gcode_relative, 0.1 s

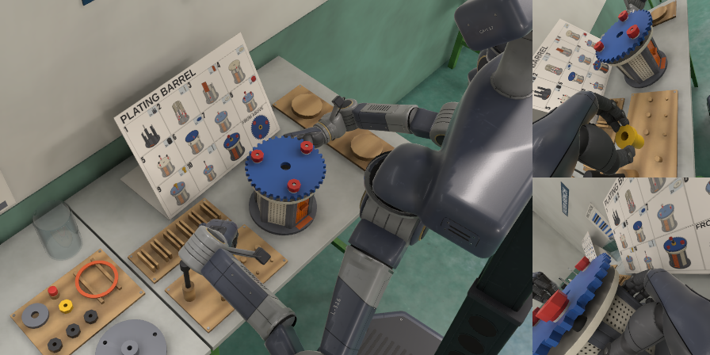R 456 -34 85, -39 91 -14, 92 39 0, 86, tips 15 -8 124, 21 93 126, 4 94 126, -13 93 122, -28 91 108. L 382 293 154, 1 0 -100, -50 87 0, 27, tips 15 -26 124, 24 -68 125, 6 -68 125, -10 -41 57, -21 -40 52. Base. Camera -102 819 1331, 37 -50 -78, -79 -61 2

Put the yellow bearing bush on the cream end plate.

T1 G91 G1 X0.0 Y0.0 Z0.0 A0.0 B0.0 C0.0 S71.8
T2 G91 G1 X4.2 Y-19.9 Z8.5 A0.0 B0.0 C0.0 S12.6
